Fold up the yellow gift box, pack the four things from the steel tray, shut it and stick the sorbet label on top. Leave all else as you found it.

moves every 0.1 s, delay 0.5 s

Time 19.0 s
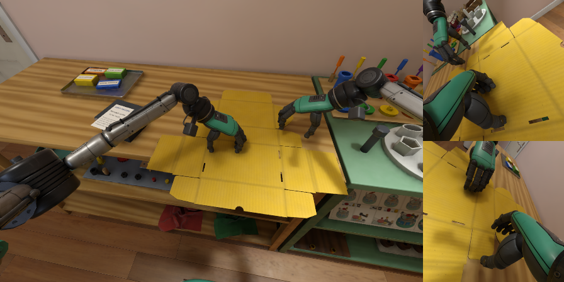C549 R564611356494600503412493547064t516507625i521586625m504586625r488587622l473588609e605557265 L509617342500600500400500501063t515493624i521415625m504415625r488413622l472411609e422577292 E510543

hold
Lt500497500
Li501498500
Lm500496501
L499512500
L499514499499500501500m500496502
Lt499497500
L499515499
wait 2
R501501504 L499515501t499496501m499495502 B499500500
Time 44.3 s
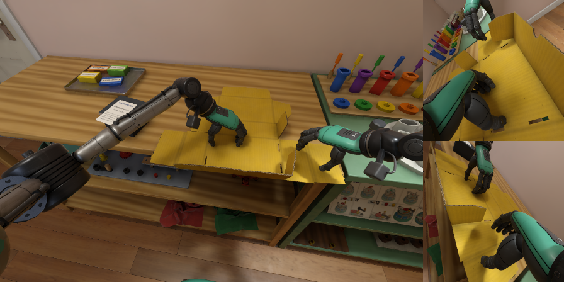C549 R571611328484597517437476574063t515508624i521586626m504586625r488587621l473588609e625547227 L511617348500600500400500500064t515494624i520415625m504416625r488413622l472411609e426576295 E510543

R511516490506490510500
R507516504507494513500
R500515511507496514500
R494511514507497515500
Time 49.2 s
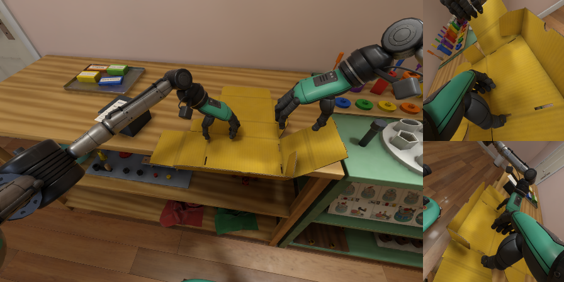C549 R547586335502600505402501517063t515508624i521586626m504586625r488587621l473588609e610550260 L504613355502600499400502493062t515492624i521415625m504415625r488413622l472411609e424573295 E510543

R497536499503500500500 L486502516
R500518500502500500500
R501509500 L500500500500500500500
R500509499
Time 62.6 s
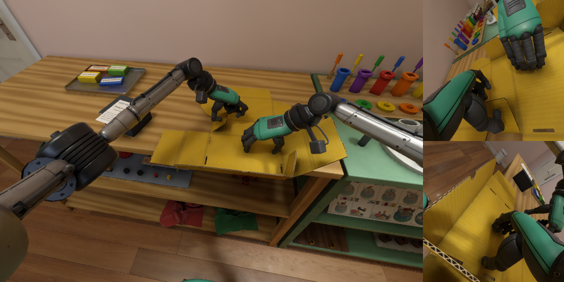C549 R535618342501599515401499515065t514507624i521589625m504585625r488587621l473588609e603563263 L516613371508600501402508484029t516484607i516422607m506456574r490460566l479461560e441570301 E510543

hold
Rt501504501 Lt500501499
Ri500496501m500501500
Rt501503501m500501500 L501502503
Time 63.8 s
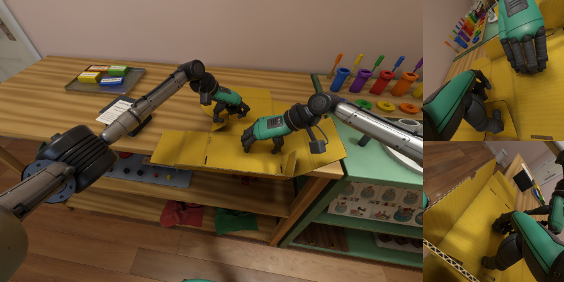C549 R535617342501599515401499515065t514507624i520588625m504585625r488587621l473588609e603563264 L513609369506600501403507477030t516484607i516422607m506456574r490460566l479461560e436571300 E510543

L477486476498492501500
L489494488
Rt501504500i500496500
Rt501506500m500499500
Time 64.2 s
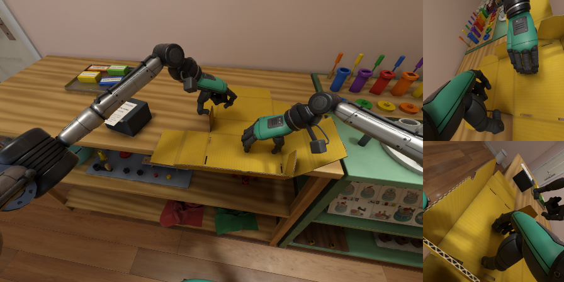C549 R535617342501599515401498515065t514507624i520589625m504585625r488587621l473588609e603563263 L500595361504600502407505463030t516484607i516422607m506456574r490460566l479461560e419570296 E510543

hold
Rt501505500i500496501 L500501503
Rt501504501
Rt501503501m500501500 L500501504
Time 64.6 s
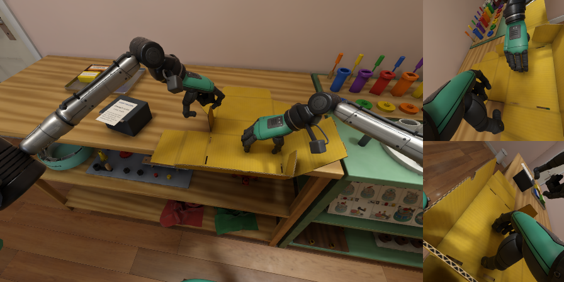C549 R535617342501599515401499516065t514506624i521588625m504585625r488587621l473588609e604563264 L494591354503600501410504456030t516484607i516422607m506456574r490460566l479461560e411569292 E510543

Ri500497500
hold
Rt501504500i500496500
Rt501505500m500499500
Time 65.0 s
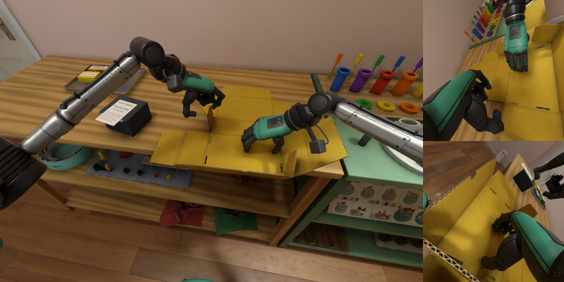C549 R535617342501599515401499515065t514507624i520588625m504585625r488587621l473588609e603563263 L494591354503600501410503456030t516484607i516422607m506456574r490460566l479461560e411569292 E510543

hold
Lt501501504i500497506m500500504r500500501
Lt504508512i500489514m499495522r500502511l501501504
Lt500518516i502478516m498472543r498488541l501499526
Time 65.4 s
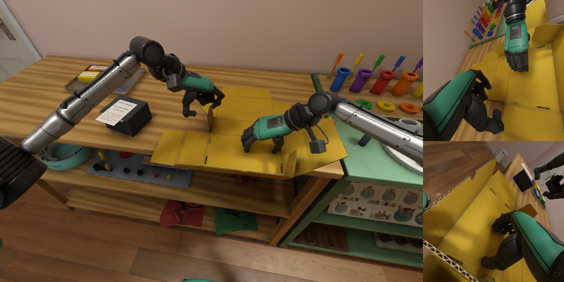C549 R535617342501599515401499515065t514507624i520588625m504585625r488587621l473588609e603562264 L494591355503600501410503456030t516484607i516422607m506456574r490460566l479461560e411569292 E510543

Lt499523512i504477510m498449544r496461554l497476546
Lt499520505i505486503m499448528r497435542l491443541
Lm500463509r499450518l492437518
Lt499505500i502499500m500481501r501473501l495461499
Lr501487498l500484494
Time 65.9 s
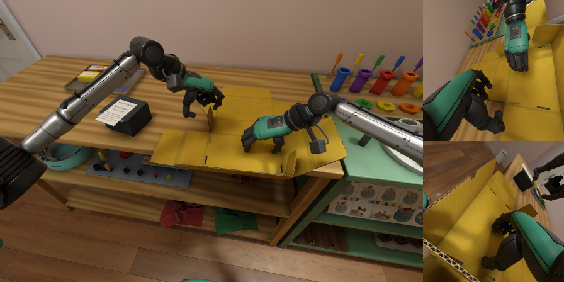C549 R535617342501599515401499515065t514507624i520588625m504585625r488587621l473588609e603563264 L494591355503600501410503456046t518492618i516409621m505452597r490462581l480463566e411569292 E510543

Ll501493496
Rt501504501m500501500 L499502498501498499500t499496501i500508501m500505500r500501499l501500500
Rt501503501i501497501 L493505482503495495500t499490501i500512501m500511500r500510499l501507504
L488507466505492492500t500485501i500512501m500512500r500511500l500511505
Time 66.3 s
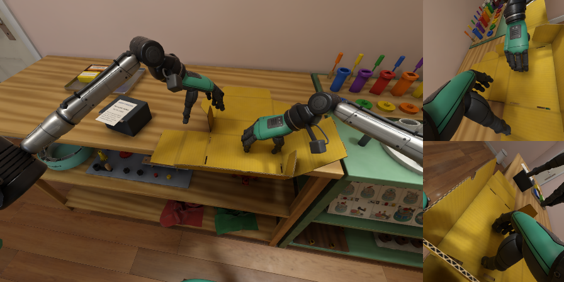C549 R535617342501599515401499515065t514507624i520588625m504585625r488587621l473588609e603563264 L494591355503600501410503456096t517512623i521395624m504397626r487402623l471402606e411569292 E510543

L486508457507490491500t500487500i500512500m500512500r500511500l500510504
Rt501504500i500496500 L487507456507490490500t500490500i500505500m500511500r500505500l500505502
Rt501507500i500495500m500499500 L487508457507490490500i500504500m500505500r500504500l500503501
Rt501508500 L488508458506490491500m500500499r500504500
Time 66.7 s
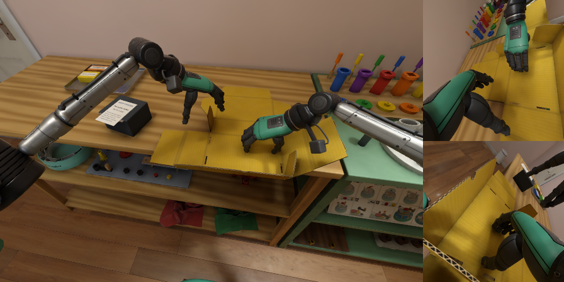C549 R535617342501599515401499515065t514507624i521588625m504585625r488587621l473588609e603562263 L493592351506600503412507453092t515508624i521402625m504399625r488400622l472402606e407570289 E510543

Rt501507500 L488508458506491491500t500493500i500504500m500499500r500504500e464461458
Rt501505500i500496500 L490511464505492491500t500499500i500502500m500502500r500502500e473458467
Rt501504500 L496523485505496493500t500495500i500502500r500501500e489486479
Rm500501500 L501536508504499494500t500503500
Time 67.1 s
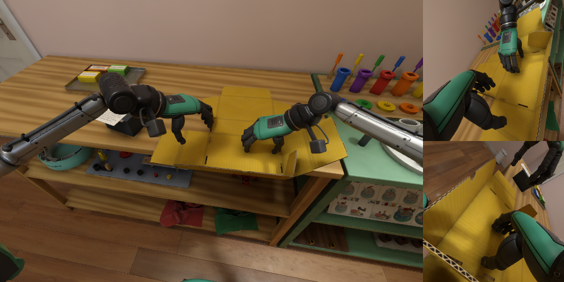C549 R535617342501599515401499516065t514507624i521588625m504585625r488587621l473588609e603563264 L487594334519597516422525442067t515494624i521411625m504413625r488409622l472410609e388568270 E510543

Rt502503501i501496501 L502544521504500495500
R503517500 L502539525504500495500t500503500
R503517500t501503501 L503518529
R503517500i500497500 L506497533
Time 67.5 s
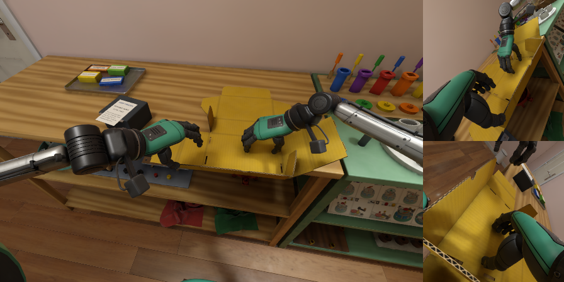C549 R536618342501599515401499516065t513507624i520589625m504585625r488587621l473588609e603563264 L483599321528592527433539437061t515490624i521414625m504413625r488413622l472411609e377556256 E510543

R503516500 L511488533499497502500
L516490530496495504500
L524493526492492507500
Ri500497501 L529496521489490509500t499498500
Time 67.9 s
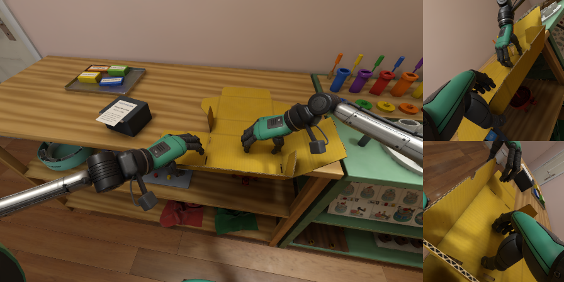C549 R535618342501599515401499516065t514506624i521588625m504585625r488587621l473588609e603563264 L485612329535588532436547440063t515492624i521414626m504414625r488413622l472411609e382568255 E510543

L531500514487489511500t499497500
L529503508487489511500
Rt501504500 L527506503487489510500t500497500
Rt501505500 L524509497486488509500t501497500
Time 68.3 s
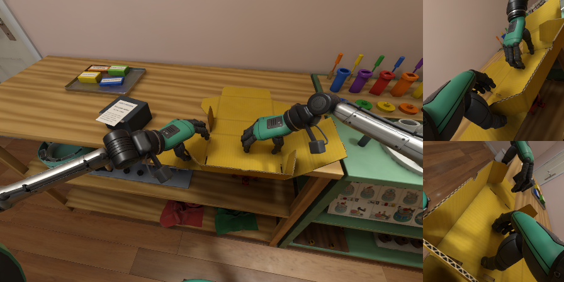C549 R535618342501599515401499516066t514506624i521588625m504585625r488587621l473588609e603563264 L491608341528592529437540433065t516494624i521414626m504414625r488413622l472411609e390575265 E510543

Ri500496500m500499500 L522512490487487508500t501497500
L518513486489487506500
Ri500497500 L511510490493491504500t502498500
Rt501504501
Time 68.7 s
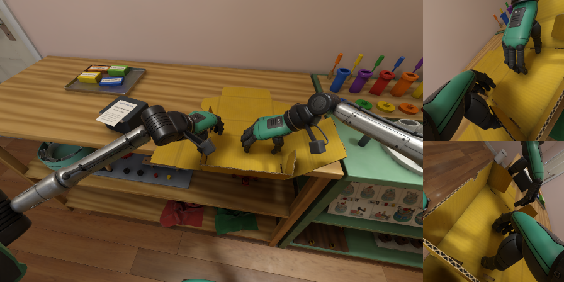C549 R535618342501599515401499515065t514506624i521588625m504585625r488587621l473588609e603563264 L502609343510598514444518419064t514493624i521414626m504414625r488413622l472411609e409584278 E510543

R503516500t501503501m500501500 Lt502500500
Lt502501500
Lt502502500
Rt501503500
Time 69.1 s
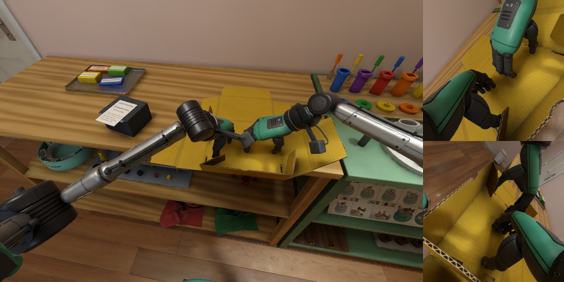C549 R535618342501599515401499515065t514506624i521588625m504585625r488587621l473588609e603563264 L508613338500600500457500410061t514490624i521414626m504414625r488413622l472411609e422588282 E510543

L502502502t502503500
Rt501504500 L502503501
hold
Rt501503501 Lt501502500
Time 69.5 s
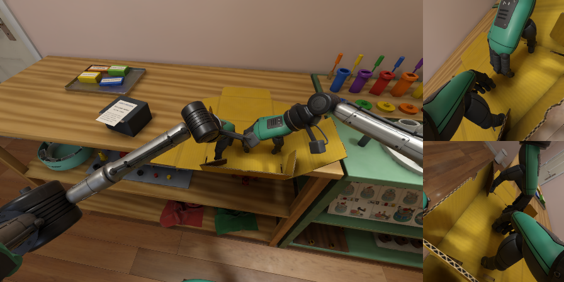C549 R535618342501599515401499515065t514506624i521588625m504585625r488587621l473588609e603563264 L508613337500600500458500409061t515490624i521414626m504414625r488413622l472411609e422588283 E510543

hold
hold
L496498508501504499500t500502501
L489493518502510498500
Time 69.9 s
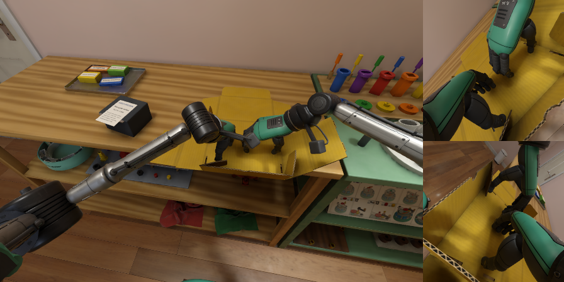C549 R535618342501599515401499515066t514506624i521588625m504586625r488587621l473588609e603563264 L508613337500600500458500409063t516492624i521414626m504414625r488413622l472411609e422588282 E510543

Rt501503500 L479491520504514498500
L471493516505515497500t499500500e463484493
L467498509506515496500t499499499
L466503506507514494500
L465504504506514494500
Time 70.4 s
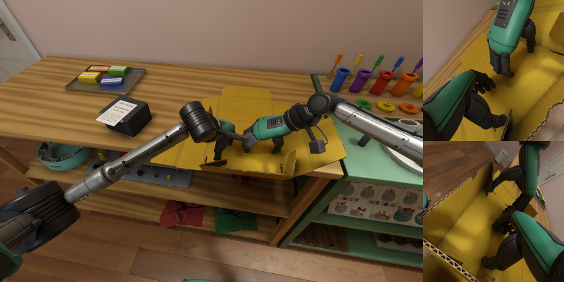C549 R535618342501599515401499515065t514507624i521588625m504586625r488587621l473588609e603563264 L506612340501600501452502412064t516493625i521414626m504414625r488413622l472411609e419587283 E510543

L464501503504515494500
Rt501503501 L463499501503516495500
Ri500498501 L462500499502517495500
L463501496502517496500
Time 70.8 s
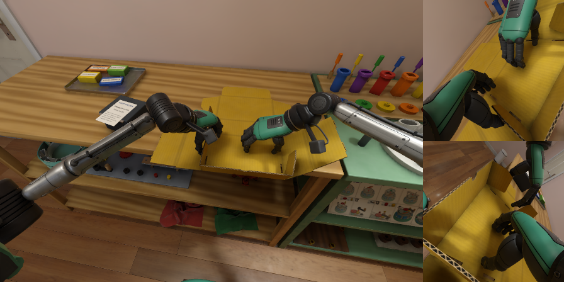C549 R535618342501599515401499515066t514506624i521588625m504586625r488587621l473588609e603563264 L494610344508599509435512425063t515493624i521414626m504414625r488413622l472411609e403580277 E510543

L464503494502517496500
Ri500497500 L466505490502517496500
Rt501505500i500496500m500499500 L468507486502518495500
Rt501506500 L473510481502518495500
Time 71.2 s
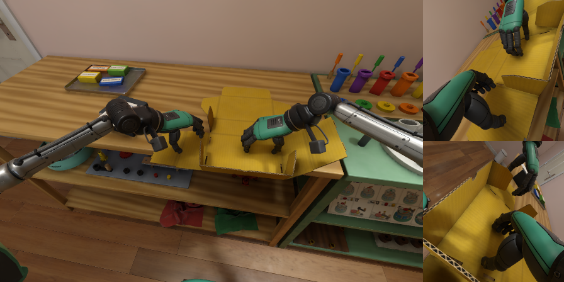C549 R535618342501599515401499515065t514506624i521588625m504586625r488587621l473588609e603563264 L479610343518598512421521443063t515493624i521414626m504414625r488413622l472411609e388569269 E510543

L477512477502518495500
Rt501505500 L482515483502515493500
L487517495502509489500
Rt501503501i500497501m500501500 L495518505502505485500
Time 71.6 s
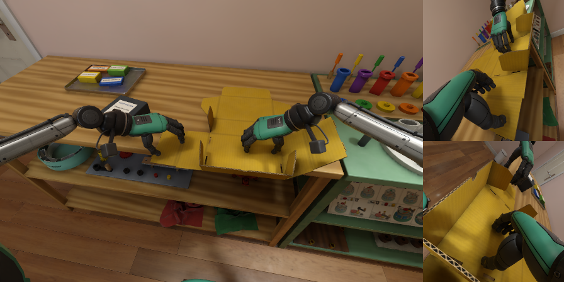C549 R535617342501599515401499515065t514506624i521588625m504585625r488587621l473588609e603563264 L465611339527596510411529464063t515493624i521414626m504414625r488413622l472411609e380560262 E510543

L503515510502504484500
L511512511502504484500
L515508510502503485500
Rt501506500i500496500m500499500 L513505507501502489500
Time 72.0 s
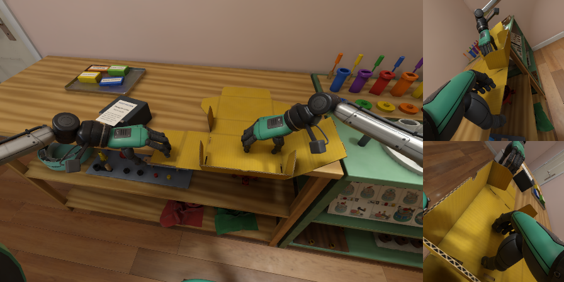C549 R535618342501599515401499515065t514507624i520588625m504585625r488587621l473588609e603563264 L457616332540592508410540483063t515493624i521414626m504414625r488413622l472411609e379561256 E510543

Rt501508500i500495500 L507502504
Rt501509500 L503502503500500499500
Rt501508500
Rt501505500i500496500 L500501502
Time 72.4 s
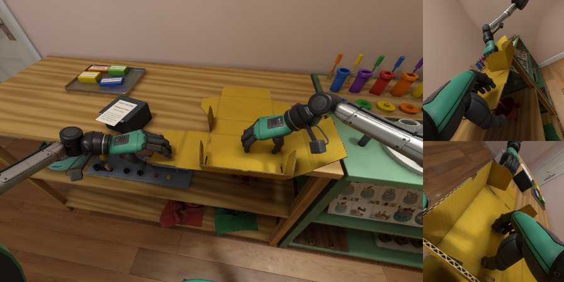C549 R535617342501599515401498515065t514506624i520588625m504586625r488587621l473588609e603563264 L461620335560580508421561490063t515493624i521414626m504414625r488413622l472411609e387576257 E510543

L500492502500501501500
Rt501504500m500501500 L500478503499502502500
Rt501503501i500497501 L503467504499503505500e487478507
L507463504499503510500
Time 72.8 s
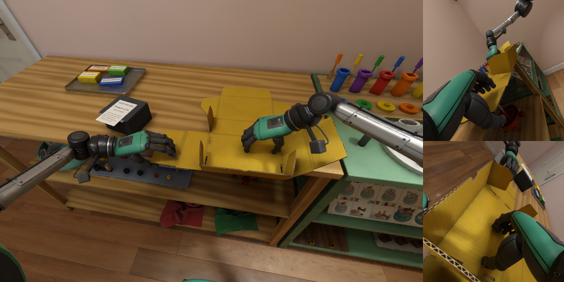C549 R535617342501599515401499515065t514507624i520588625m504585625r488587621l473588609e603563264 L463620336564576508424565490063t515493624i521414626m504414625r488413622l472411609e389579257 E510543

L514462504498503514500
L520461504498504516500t500499500
Rt501505500i501497500 L527462504498504516500
Rt501506500i500496500m500499500 L534464503499504516500
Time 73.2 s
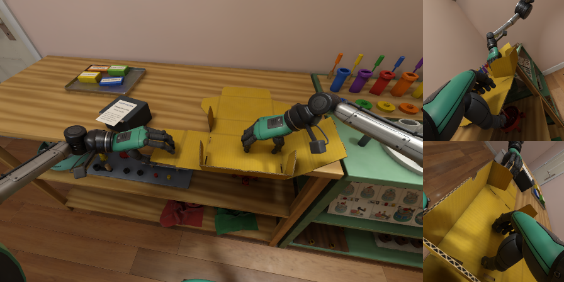C549 R535617342501599515401499515065t514506624i520588625m504585625r488587621l473588609e603563264 L462613336561579507422562492064t515493624i521414626m504414625r488413622l472411609e386574258 E510543

Rt501507500 L542467502499505516500t500498501
L548472501499505515500
Rt501505500 L552479501499505513500
Ri500496500 L554486499500505511500t500497500
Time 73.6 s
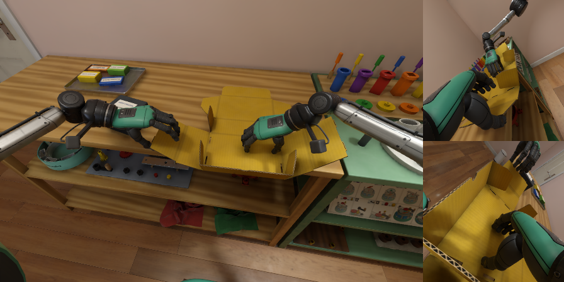C549 R535617342501599515401498515065t514506624i520588625m504585625r488587621l473588609e603563264 L469597336543590502410543496064t515493624i521414626m504414625r488413622l472411609e384564266 E510543

Rt501504500i501497500m500501500 L555495498500504508500e539500535
Rt501503501 L554503497500504506500t499497500
L549510496500503504500
Ri500497501 L543514496500502503500t499498500
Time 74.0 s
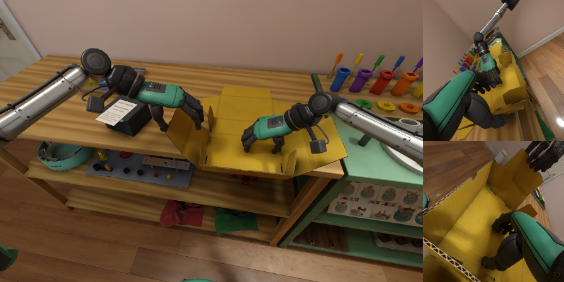C549 R535617342501599515401499515065t514507624i520588625m504585625r488587621l473588609e603563264 L486586335522598499403522502064t515494625i521414626m504414625r488413622l472411609e396565282 E510543

L520508499500501502500
L488495504500500502500
L464488508500500502500
Rt501504500i500496500 L455491509500501502500
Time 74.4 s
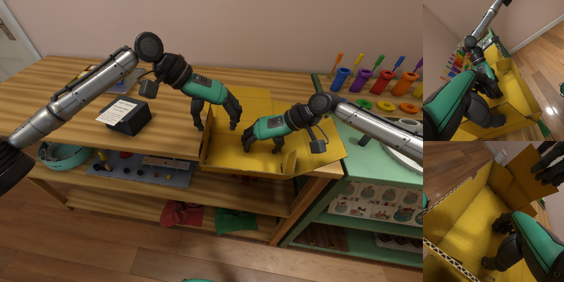C549 R535617342501599515401499516065t514506624i521588625m504585625r488587621l473588609e603563264 L507586333512599499401512508063t515492625i521414626m504414625r488413622l472411609e412566295 E510543

L453499509500502502500
Rt501505500m500499500 L450505509500503504500t501499499
L452501511500502505500
Rt501504501 L458489512500501505500t500501500
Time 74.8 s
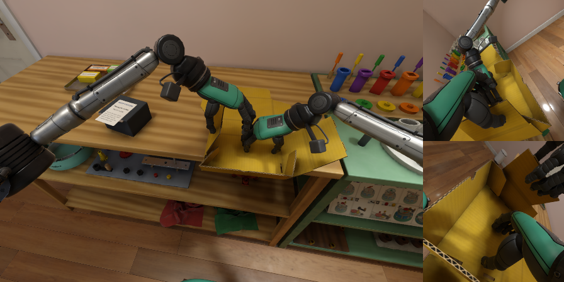C549 R535617342501599515401499515065t514507624i521588625m504585625r488587621l473588609e603563264 L505585333508600499401508509062t514492625i521414626m504414625r488413622l472411609e412565295 E510543

Ri500497501 L472485510500501504500
Rt501503501m500501500 L487491506
L498499504499500501500t500501500
hold
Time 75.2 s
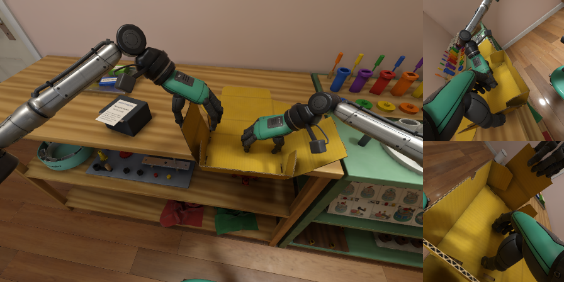C549 R535617342501599515401499515065t514506624i521588625m504585625r488587621l473588609e603563264 L485584336504600500401504512061t515491624i521414626m504414625r488413622l472411609e401562289 E510543

Rt501505500i500496500 Lt501500500
R503509500t501503500i500498500m500501500r500502500l500502500 L507501513501500500500t500494500i500506500m500506500r500506500l500505500e506497506
R503498500t501496501i500504501m500507501r500507501l499506498 L516500529504500498500t500489500i500511500m500512500r500511500l500511500
R499494501t501488501i501510501m500513501r500512500l500510496 L522500541506500497500t500494500i500502500m500501500r500506500l500506500
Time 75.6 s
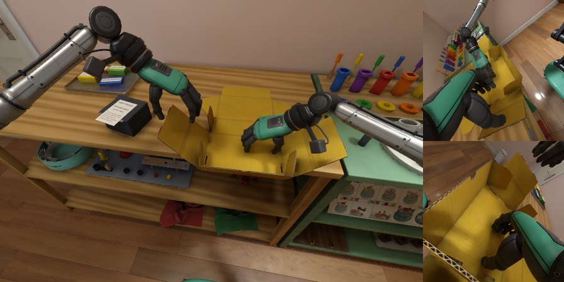C549 R535617342501599515401498515065t514507624i521588625m504585625r488587621l473588609e603563264 L477580338500600500401500513063t515492624i521414626m504414625r488413622l472411609e399559289 E510543

R493496502499500500500t501486500i501510500m500513500r500511500l500510496 L524503542507501497500t501483498i500508499m500504499r500506500l500505499
R488501500i500508499r500508499 L523506540508501497500t500499500i500503500m500503500l500501500
R486503500i500503499 L521510540508501497500t500498500i500503500m500503500r500503500l500503500
R485503501 L520516539508500497500t501488498i500509499m500506500
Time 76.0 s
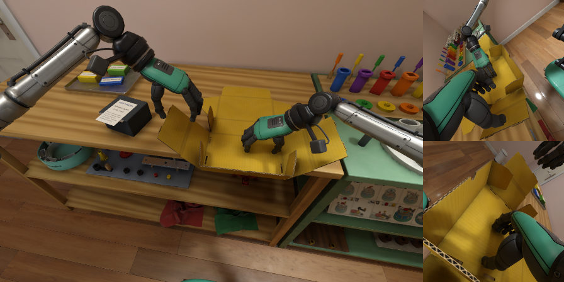C549 R536617341501599514401499515066t514507624i520589625m504587625r488589622l473590609e604562263 L480580343501600502401501512053t515488624i521420626m504419625r488418622l472417610e402559291 E510543

R486504502499500499500 L519523537508500496500t500501500i500501500m500502500
R490506501 L517531532508500496500i500499500
R496508500 L514537527508501497500
R499511499 L509531518506500498500
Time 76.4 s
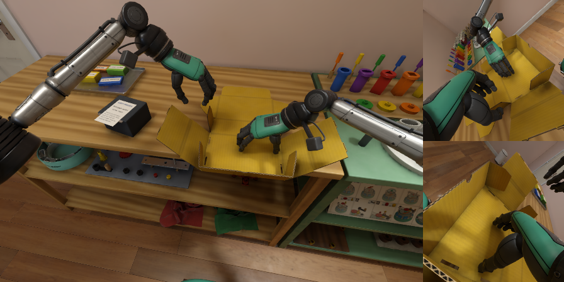C549 R532617341501599513401499515091t515494624i521600625m504600626r488600621l472600604e601563265 L490582360506599512401504514041t515480624i521425625m504423625r488424622l472422609e415559299 E510543

R500514499m500502500 L503517508
R500515499m500503500
Ri500502500 L499502502501500500500
R500515499499500498500i501502500m500502500
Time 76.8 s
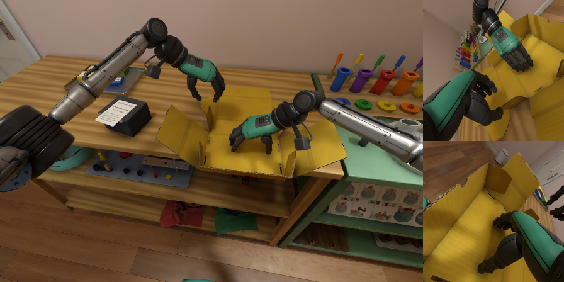C549 R528618342501599513401499515090t515493624i521599625m504598625r488601621l472600604e599563267 L498594374511597521402508516039t515480624i521426625m504426625r488424622l472423609e425562302 E510543

Ri501503500m500499500
Rt501502501m500499500
Ri502504499
Rt502502501 L499501502
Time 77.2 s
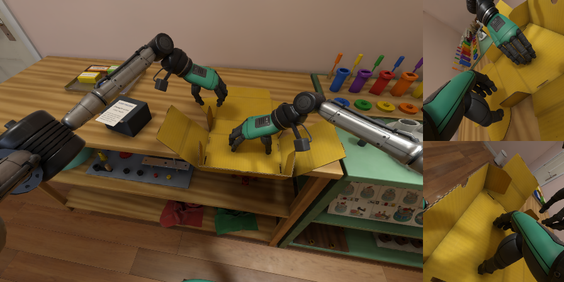C549 R527618343500599513401498515092t514492624i520598625m504601625r488601621l472600604e599564267 L499598376512596524402508515040t515481624i521425625m504426625r488424622l472423609e427564302 E510543

Rt502502500i502505499 L498500502
Rt501504501i501501500m500499500
Rt501508502i500497501m500497500
Rt501511502i500494501
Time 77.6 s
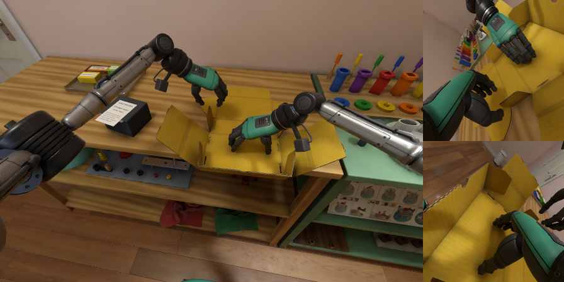C549 R527618343500599514401498515092t514493624i520598626m504600625r488601621l472600604e599564267 L499598376512596524402508515040t515481624i521425625m504426625r488424622l472423609e427564302 E510543

Rt501509502i500495501m500499501
R502515500
R502517500t501508502
R502518499t501507502i500496501
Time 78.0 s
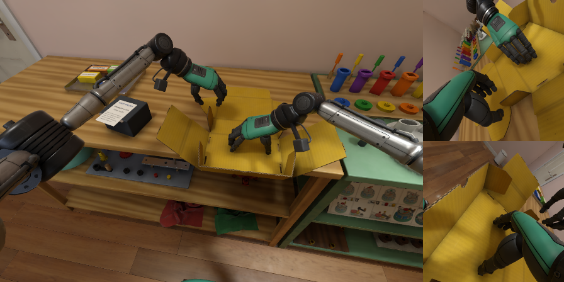C549 R527618343500599514401498515094t514491624i521601625m504600625r488601621l472600604e599564267 L498597376512596524402508515040t515481624i521425625m504426625r488424622l472423609e426564302 E510543

R502519499t501506502
R502520499t501505501 L500502503
R502520500498500498500t501507502
Rt501508502i500496501
hold
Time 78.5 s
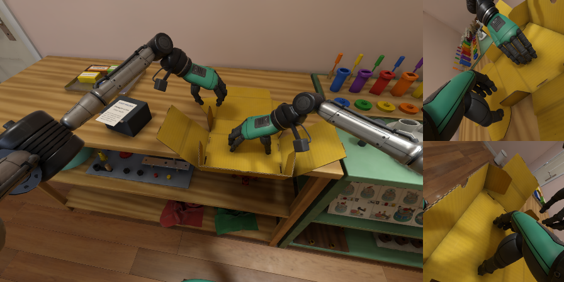C549 R527618343500599514401498515095t514491624i521601625m504599625r488601621l472600604e599564267 L498597376512596525402508515040t515481624i521425625m504426625r488424622l472423609e426564302 E510543

Rt501508502
Rt501511502i500494501m500499500 L500504503t500497500i500503500m500503500r500504500l500503500
L500510503t500496500i500505500m500505500r500505500l500504500
Rt501510502i500495501 L500518503t500496500r500505500l500504500
Rt502509502i500496501 L501522503t500496500i500505500m500505500r500505500l500504500
Rt502508502i500497501m501500501 L501520503t500497500i500505500m500505500r500506500l500505500
Rt501507502 L501513503t500497500i500505500m500505500r500505500l500505500
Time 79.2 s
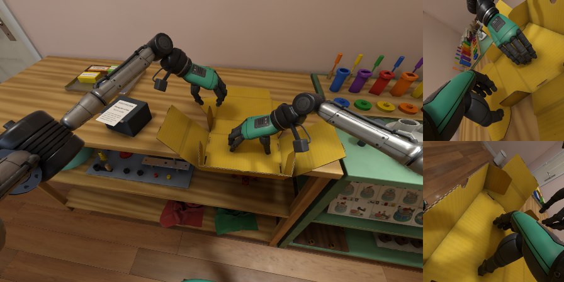C549 R527618343500599514401498515094t514491624i521601625m504599625r488601621l472600604e598564267 L498597376512596525402508515040t515481624i521425625m504426625r488424622l472423609e426564302 E510543

Rt501506502 Lt500497500i500505500m500505500r500506500l500505500
Rt501505501i500498500 L500504503t500496500i500505500m500505500r500506500l500506500
R503520499m500501500 Lt500496500i500505500m500505500r500506500l500506500
Rt501506501i500497500 L500504503t500496500i500505500m500505500r500506500l501506500
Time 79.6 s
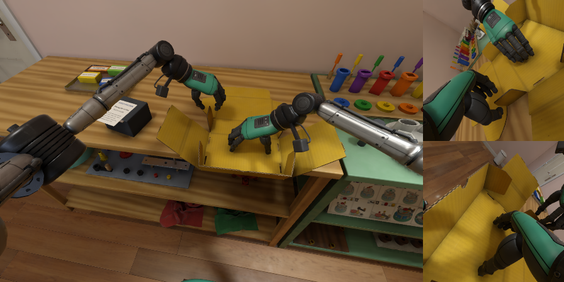C549 R527618343500599514401498515095t514490623i521601625m504599625r488601621l472600604e598564267 L498604376512596524402508515030t515476624i521431625m504432625r488431622l472428609e427566301 E510543

Ri500498501 Lt500496500i500505500m500505500r500506500l501506500
L501503503t500496500i500505500m500505500r500506500l500506500
Rt502505502 L501503503t499496500i500505500m500505500r500506500l500506500
Lt499496500i500505500m500505500l500506500
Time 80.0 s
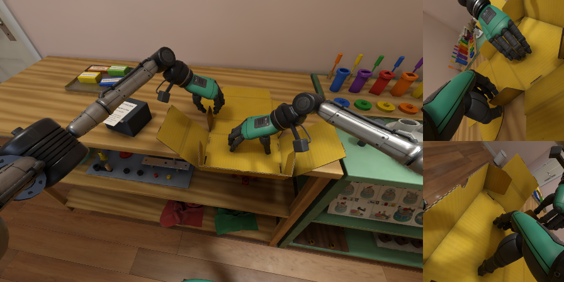C549 R527618343500599514401498516095t514490624i521601625m504599625r488601621l472600604e598564267 L498606376512596525402508515020t515472624i521437625m504438625r488438622l472435609e427567301 E510543

L500502501t500495500i500506500m500505500e496498500
L500497496t500495500
Rt501508502i500496501m501499501 L500492490t500495500
Rt501509502 L500490485t501493498i499505498m500502499r500505500l500504500
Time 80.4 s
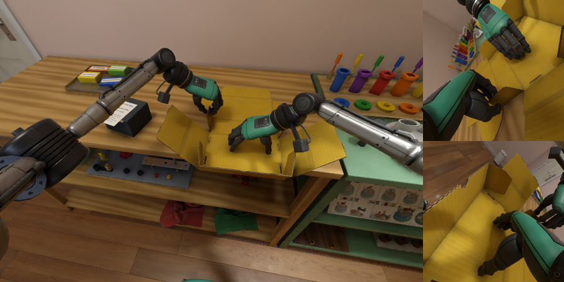C549 R527618343500599514401498516095t513490623i521602625m503599625r488601621l472600604e599564267 L498606376512596524402508515009t516468624i521443626m504444625r488445622l472442610e428567301 E510543

L500491484t503481493i499511496m500505497
Rt501510502i500495501 L499494484501500499500t504471486i498516492m501509495
Rt502509502 L499497483504500499500t505470485r501506497
Rt501508502i500496501 L499499482509499499500t505468485i497516493m501510496
